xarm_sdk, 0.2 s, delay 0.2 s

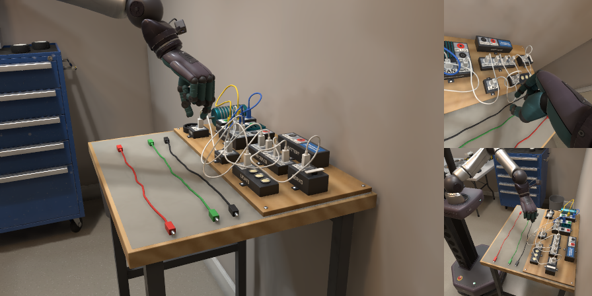R 553 -11 955, -4 3 -100, 68 -73 -5, 7, tips 15 31 124, 15 63 126, 6 43 75, -10 41 66, -21 39 60. Base. Camera 265 -842 1190, 36 87 -34, 92 -39 -2
arm.set_servo_cartesian([553.3, -10.9, 955.0, -177.3, 0.4, 43.1])
arm.set_gripper_position(65)
arm.move_thumb(15.1, 31.0, 124.0)
arm.move_index(15.1, 63.3, 125.8)
arm.move_middle(6.2, 43.4, 74.7)
arm.move_ring(-9.7, 40.5, 66.3)
arm.move_little(-20.8, 39.1, 59.6)
base.move(0.0, 0.0, 0.0)

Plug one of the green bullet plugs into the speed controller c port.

arm.set_servo_cartesian([536.4, -63.3, 942.9, -178.1, 14.7, 57.0])
arm.set_gripper_position(63)
arm.move_thumb(15.2, 30.8, 124.0)
arm.move_index(14.9, 63.1, 125.8)
arm.move_middle(6.1, 43.4, 74.8)
arm.move_ring(-9.7, 40.6, 66.7)
arm.move_little(-20.5, 39.1, 59.6)
base.move(-0.1, 0.0, 0.0)
